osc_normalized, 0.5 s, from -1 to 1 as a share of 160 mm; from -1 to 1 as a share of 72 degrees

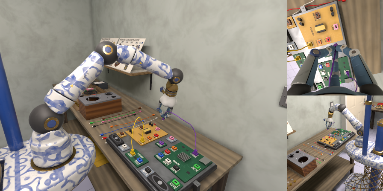R 610 -55 189, 8 29 -95, 70 -69 -15, 2, tips 0 -9 147, 9 5 147, -6 4 146. Base. Camera 17 -637 588, 57 75 -33, 80 -60 2

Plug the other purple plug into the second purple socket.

[-0.318, -0.237, -0.111, -0.181, 0.106, -0.379, 1.00, 0.000, 0.000, 0.000, 0.000, 0.000, 0.000, 0.000, 0.000, 0.000, 0.000, 0.000, 0.000]
